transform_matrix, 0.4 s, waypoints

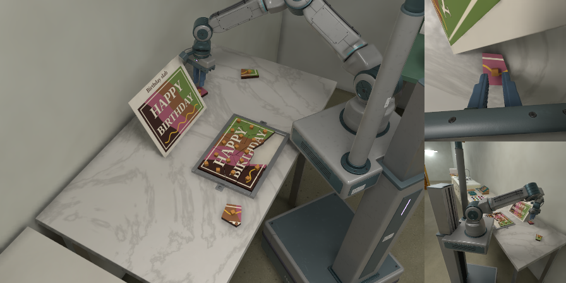R 563 384 66, -5 13 -99, 93 37 0, 19. Base. Camera -635 915 1124, 61 -30 -73, -44 -90 0
matrix: -0.367 0.929 -0.048 0.563 0.920 0.370 0.125 0.384 0.134 0.002 -0.991 0.066; gripper: 0.019
base: 0.000 0.000 0.000

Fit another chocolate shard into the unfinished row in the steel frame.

matrix: -0.339 0.939 -0.053 0.562 0.930 0.343 0.130 0.385 0.140 -0.005 -0.990 0.031
